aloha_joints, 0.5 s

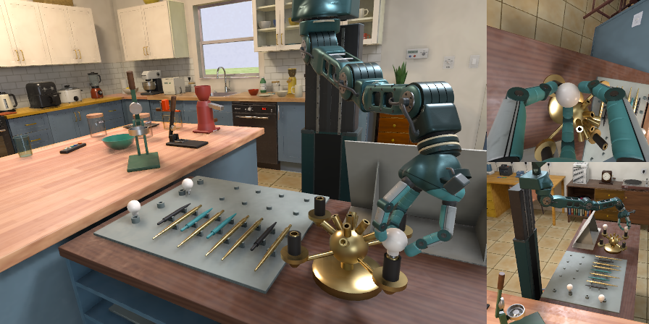R joints -34 69 26 -1 -60 132, 673 316 174, 34 -37 -87, -34 -91 25, 40, tips 0 -28 153, 24 14 153, -24 14 152. Torso joints 743. Base. Camera 1201 335 481, -82 -48 -31, -49 87 -6
[-0.602, 1.201, 0.445, -0.024, -1.047, 2.312, 0.27, 0.000, -0.028, 0.153, 0.024, 0.014, 0.153, -0.024, 0.014, 0.152, 0.743, 0.000, 0.000, 0.000]

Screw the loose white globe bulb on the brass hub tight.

[-0.570, 1.078, 0.722, 0.132, -1.213, 2.046, 0.36, 0.000, -0.035, 0.153, 0.031, 0.017, 0.152, -0.030, 0.017, 0.152, 0.743, 0.000, 0.000, 0.000]
